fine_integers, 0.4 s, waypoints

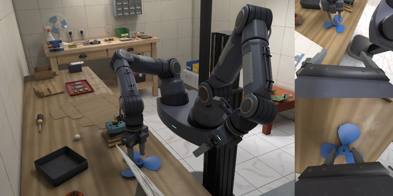R 427 193 43, 0 0 -100, -90 -44 0, 52. L 262 427 178, 22 -61 -76, -94 -34 0, 110. Base. Camera 706 988 640, -36 -85 -38, -91 41 -5
42720,19297,4310,-26647,16601,58,5207,26163,42651,17762,21542,-15063,7884,11000,0,0,0

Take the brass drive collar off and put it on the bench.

42881,13592,9802,-26738,16529,-74,3507,26158,42657,17755,21546,-15068,7885,11000,15,-7,-10
